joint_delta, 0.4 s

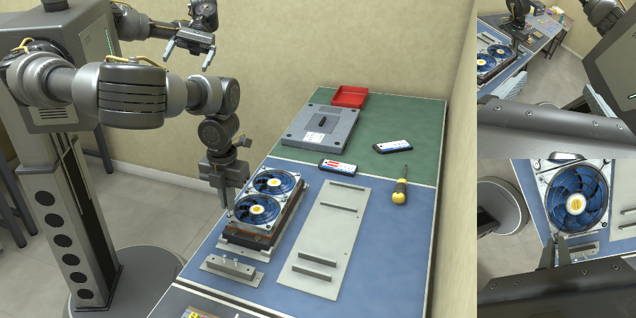R joints 102 43 -118 114 -69 -1 -87, 471 -314 106, 1 -1 -100, 91 -42 1, 8. L joints 58 40 -34 133 -64 27 -84, 349 70 336, -28 -88 -38, -95 20 24, 110. Torso joints 756. Base. Camera 553 -1069 717, -5 84 -54, 100 2 -7

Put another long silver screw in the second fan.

R486497498495508488498492
